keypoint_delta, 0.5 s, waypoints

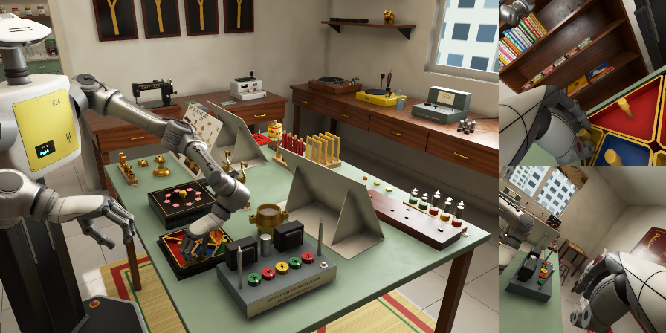R -296 473 680, 42 91 7, 89 -42 15, 27, tips 15 29 134, 25 72 136, 6 72 135, -11 73 131. L -185 733 955, -17 98 -9, 80 19 57, 22, tips 15 -32 134, 25 -70 136, 6 -70 135, -11 -70 131. Base. Camera 784, -1 41 91, 100 2 0

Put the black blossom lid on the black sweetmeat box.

R500500500496502499504498501t500500500 L505452537507501505501499490t499505500i500495500m500495500r500495500 B500500500
